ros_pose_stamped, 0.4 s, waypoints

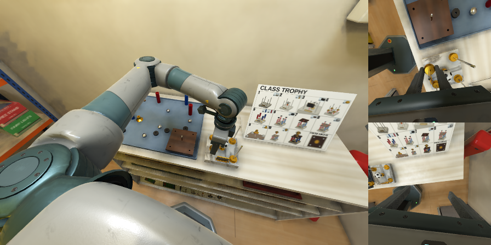R 527 -373 355, 0 0 -100, 0 -100 0, 128. L 433 46 110, 0 1 -100, 99 12 0, 36. Head 28 49. Camera 124 35 601, 58 31 -75, 47 -88 0
right_pose: {position: {x: 0.5271, y: -0.3726, z: 0.3550}, orientation: {x: -1.000, y: 0.000, z: 0.001, w: 0.000}}
right_gripper: {position: 0.1280}
left_pose: {position: {x: 0.4329, y: 0.0460, z: 0.1099}, orientation: {x: -0.663, y: -0.749, z: -0.001, w: 0.003}}
left_gripper: {position: 0.0364}
head: {pan: 0.485, tilt: 0.850}

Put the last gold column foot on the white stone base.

right_pose: {position: {x: 0.5274, y: -0.3725, z: 0.3549}, orientation: {x: -1.000, y: 0.000, z: 0.001, w: 0.000}}
left_pose: {position: {x: 0.4326, y: 0.0463, z: 0.0503}, orientation: {x: -0.663, y: -0.749, z: -0.001, w: 0.000}}
left_gripper: {position: 0.0265}
